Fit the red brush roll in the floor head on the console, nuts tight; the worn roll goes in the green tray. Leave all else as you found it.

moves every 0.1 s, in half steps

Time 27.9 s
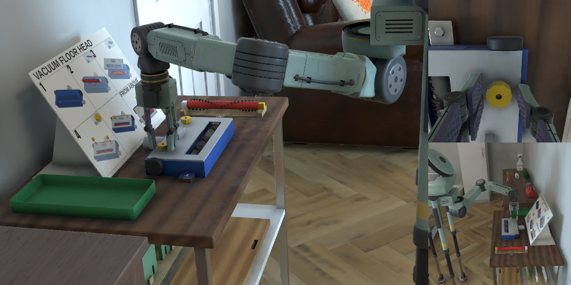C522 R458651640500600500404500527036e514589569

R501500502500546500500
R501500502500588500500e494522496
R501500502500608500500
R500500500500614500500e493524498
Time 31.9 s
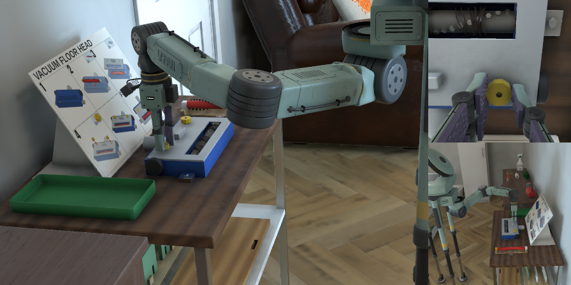C522 R458651640500600500484500401025e511604568

R499498498500386500500
R499498498500386500500e508478497
R499498498501386502500
R499498498501386502500e506476500
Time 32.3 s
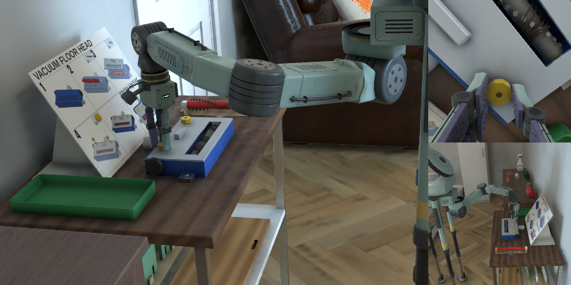C522 R458651640500600500563500422025e512599568

R499498498500386500500
R499498498500388500500
R499498498500388500500
R499498498500386500500e505480502
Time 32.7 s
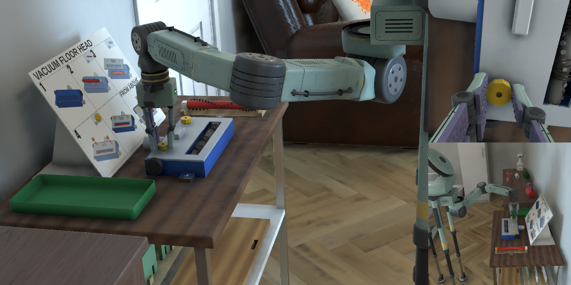C522 R458651640500600500600500495025e513596568

R499498498500386500500
R499498498500386500500e508472504
R497498499500386500500
R497498499498388501500e506470506
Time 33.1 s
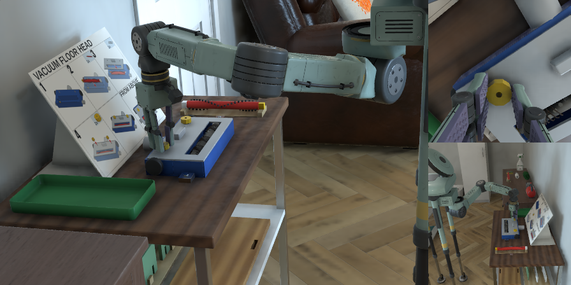C522 R458651640500600500570500571025e514591568

R497498499498388501500
R497498499500388500500e501490504
R497498499500386500500e497510499
R497498499498388501500
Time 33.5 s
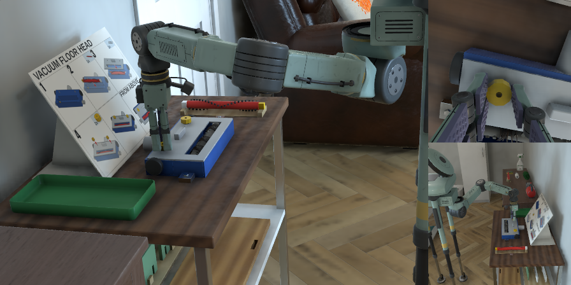C522 R458651640500600500495500600025e514589569

R497498499498386501500
R497498499500386500500e499502498
R497498499500388500500
R499498498498386501500e498502501
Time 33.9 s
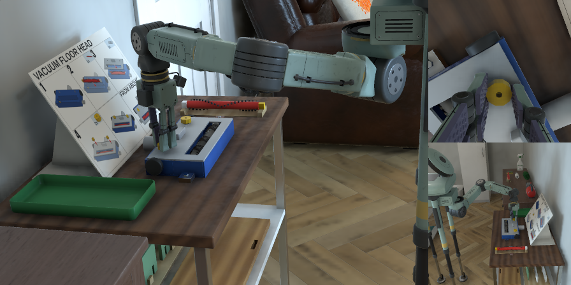C522 R458651640500600500423500563025e514588569

R499498498498394501500e498506501
R499498498500432500500
R499498498500474500511
hold
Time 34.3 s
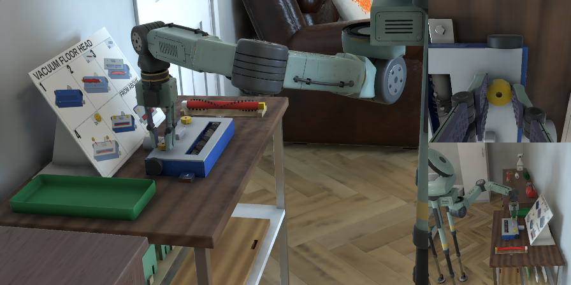C522 R458651640500600500404500527027e514589569

hold
hold
R500500500500508500500
R500500500500546500500
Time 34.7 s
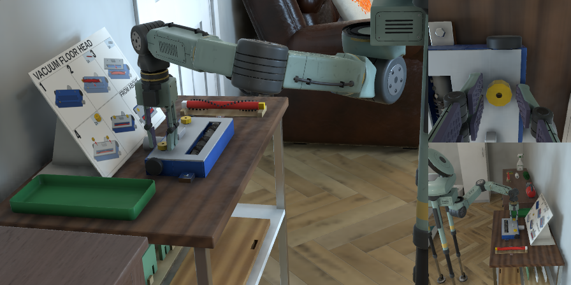C522 R458651640500600500406500533036e514589569

R500500500500586500500e494522496
R501502502500602500500
R501500502500608500500e493524498
R500500500500606500500
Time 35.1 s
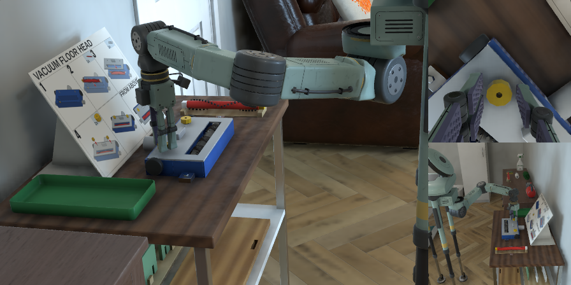C522 R458651640500600500455500589036e513594568

R500500500498606501500e497518497
R500502500498604501500
R502502499500606500500
R500500500500606500500e496520499
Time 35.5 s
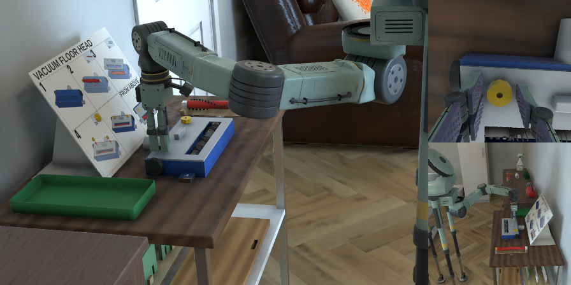C522 R458651640500600500532500595036e512600568

R500500500500608500500
R500500500500608500500e496512501
R500500500498606501500
R501500497498606501500
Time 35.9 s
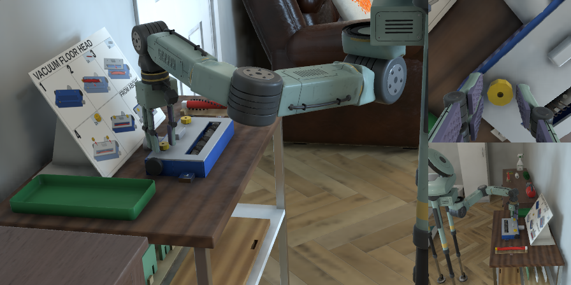C522 R458651640499600500586500551036e511603568

R502500499500606500500e496516501
R500502500500606500500
R500500500498608501500e495510504
R500500500498608501500e502490499
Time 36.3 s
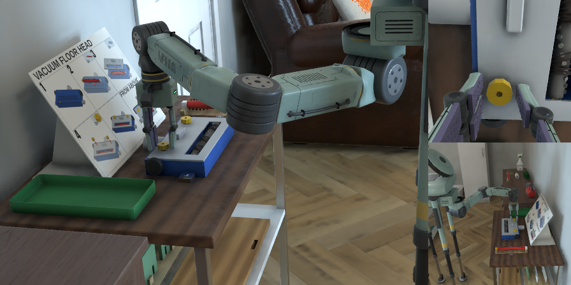C522 R458651640499600500594501465036e510607568

R500500500500608500500e506476498
R499500498500608500500
R499500498500606500500e498510501
R500502500499608498500
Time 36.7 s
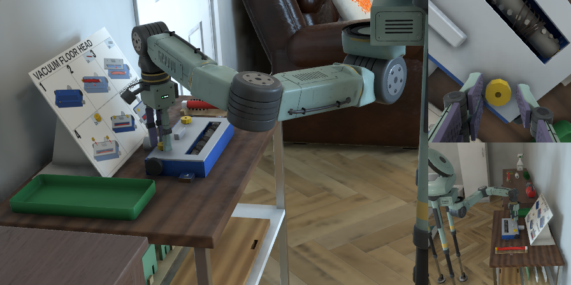C522 R458651639500600500540500409036e511606567

R498500501500598500500e495510504
R498500501500562500500
R500500500500522500500
hold
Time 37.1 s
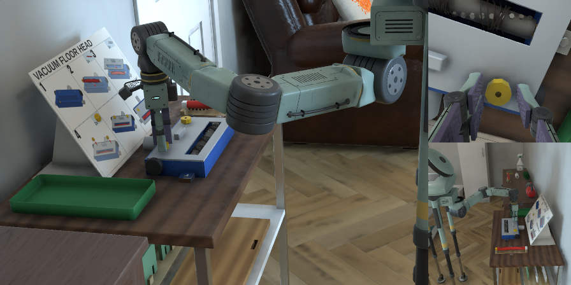C522 R458651640500600500504500400036e510607568

R500500500500500500464
hold
hold
hold
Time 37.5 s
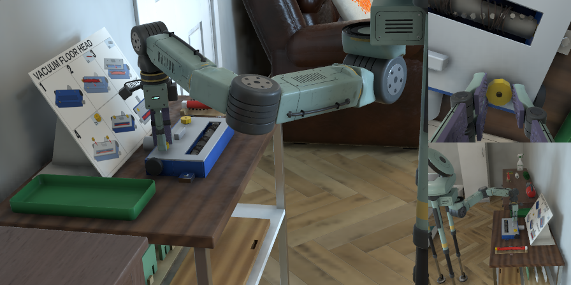C522 R458651640500600500503500400027e510607568

hold
hold
hold
hold
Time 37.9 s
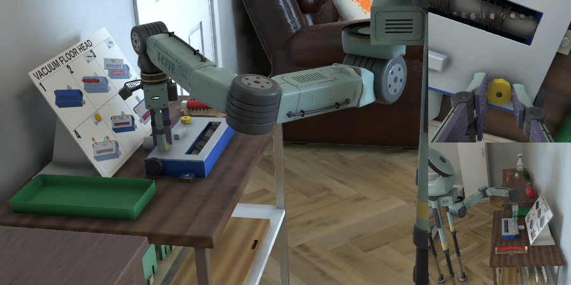C522 R458651640500600500504500400026e510607568

hold
hold
R501500497498456501500
R501500497498412501500e505488496
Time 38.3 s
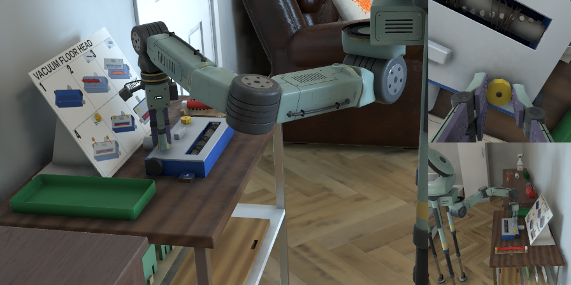C522 R458651640500600500525500403026e510607568

R501500497500394500500
R499500498500390500500e504484499
R499500498500392500500
R499500498500392500500e506480498
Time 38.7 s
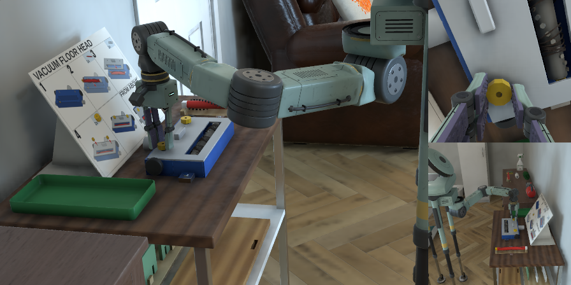C522 R458651640500600500587500450025e511604568

R499500498500392500500
R499500498500390500500e504480501
R499498498500390500500
R499498498500392500500e506476500
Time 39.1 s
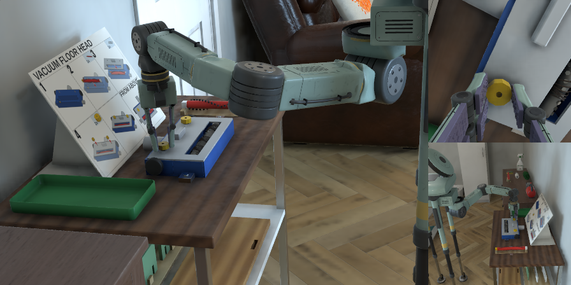C522 R458651640500600500596500527025e512600567

R499498498500390500500
R499498498498390501500e504472505
R499498498498390501500
R499498498500392500500e507474502
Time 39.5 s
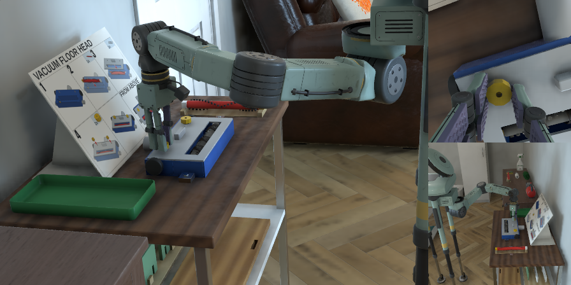C522 R458651640500600500548500588025e513595568

R499498498500392500500
R499498498500392500500e506470506
R499498498500390500500
R499498498498390501500
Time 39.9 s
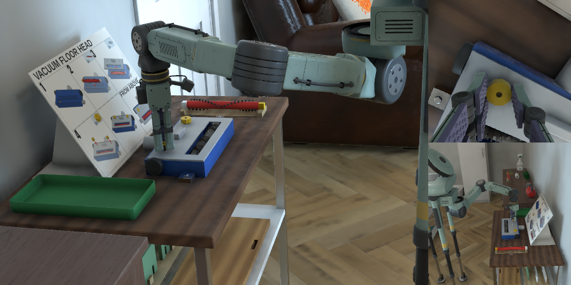C522 R458651640500600500470500595025e514590569

R499498498498392501500e500498500
R499498498500390500500
R499498498500392500500
R499498498500400500500e498504501
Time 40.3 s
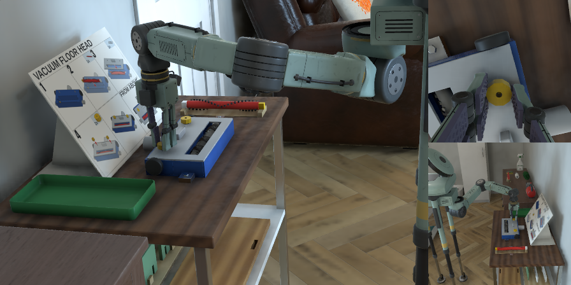C522 R458651640500600500411500545025e514588569

R499496498500434500500
R499496498
R500496500
R500498500498500501500
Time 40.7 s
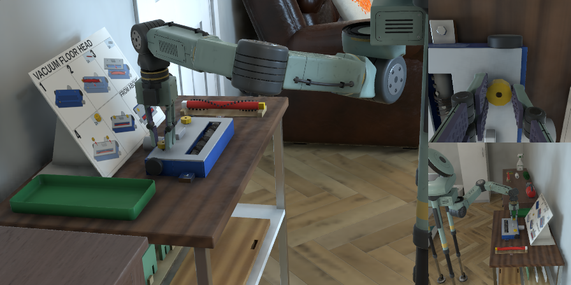C522 R458650640500600500404500528025e514589569

R500498500
hold
R500498500500502500500
R500488500500508500500
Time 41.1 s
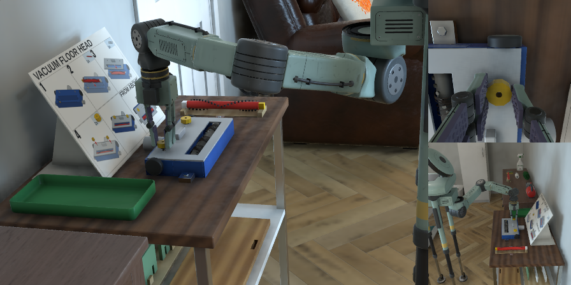C522 R458649640500600500404500529025e514589569

R500476500500518500500
R500472500500546500500
R499474498500572500500
R497482492500586500500e499512496
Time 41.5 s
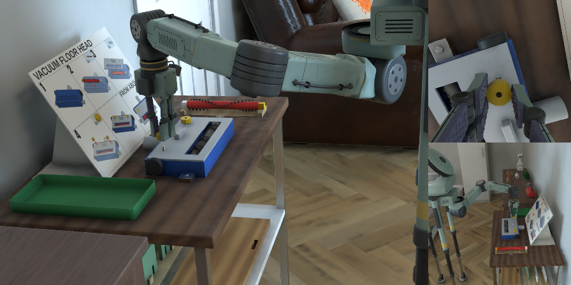C522 R458644640499600500423499563025e514590569

R497488484499592498500
R496494478499592498500
R495498474500590500500e504524486
R492500471500592500500e504520488
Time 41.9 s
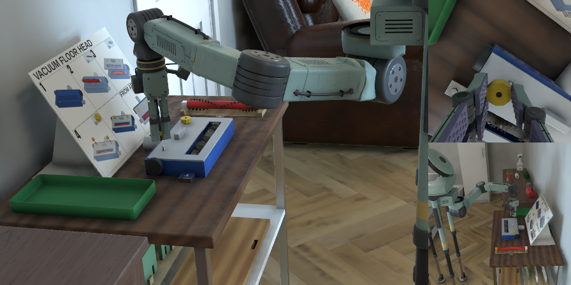C522 R457642635500600500480500598025e514595567

R494500470498594501500e506520487
R493502473498592501500e506520487
R492500471500594500500e506520487
R494500472500592500500e513494489
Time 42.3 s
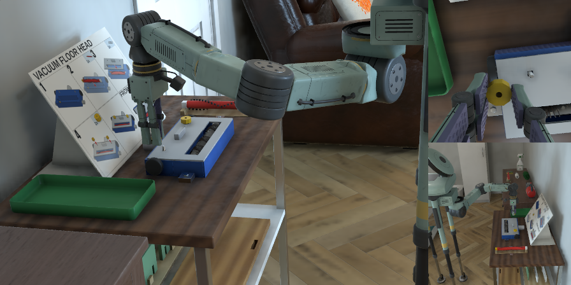C522 R455643629500600500547500588025e516599564

R494500470500594500500e517488488
R494498470498594501500e511500490
R493500473500592500500e507516489
R493502473500592500500e507506491
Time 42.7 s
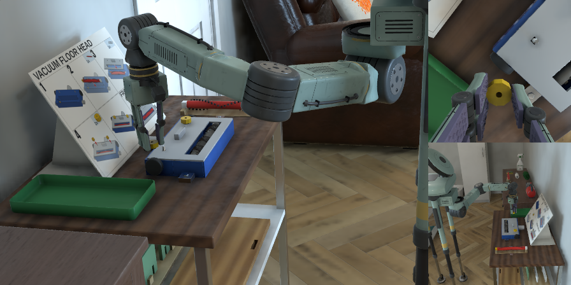C522 R454643623500600500592500538025e518599561

R494506472498590501500e512490492
R496534476498574501500e509504490
R497568484500552500500e504534488
R497582492500528500500e502544489
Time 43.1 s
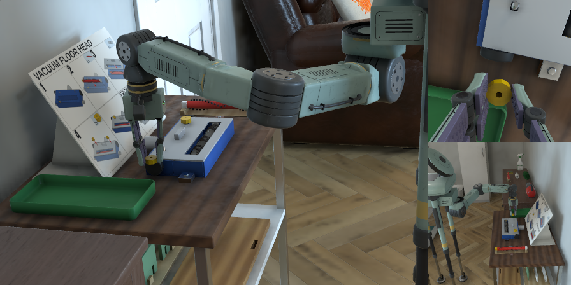C522 R453652618500600500600500491025e520602559

R499576498e503538490
R500552500
R500530500
R500514500
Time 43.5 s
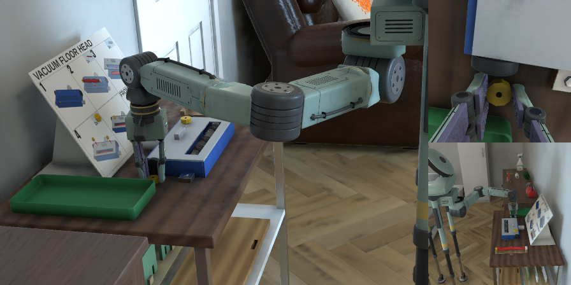C522 R453663618500600500599500489025e520608558

R500504500500502500514
hold
hold
hold
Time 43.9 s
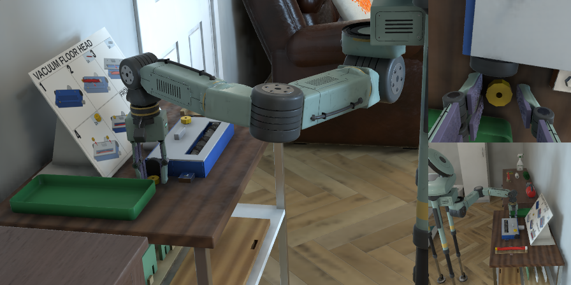C522 R453663618500600500599500488040e520608558

hold
hold
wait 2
R500478500
R501450502
